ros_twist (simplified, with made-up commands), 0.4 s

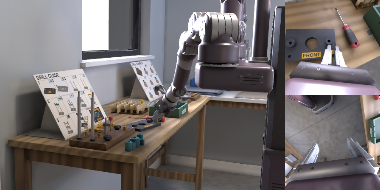R 48 -461 306, 0 0 -100, 96 -27 0, 94. L 406 -325 34, 57 -33 -75, -51 -86 -1, 13. Base. Camera -82 1331 407, 32 -94 -15, -95 -32 2

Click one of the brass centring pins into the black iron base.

right_twist: {linear: {x: -0.001, y: 0.000, z: 0.000}, angular: {x: 0.00, y: 0.00, z: 0.00}}
right_gripper: {position: 0.094}
left_twist: {linear: {x: 0.002, y: -0.001, z: -0.017}, angular: {x: 0.00, y: 0.00, z: 0.00}}
left_gripper: {position: 0.000}
cmd_vel: {linear: {x: 0.000, y: 0.000}, angular: {z: 0.000}}
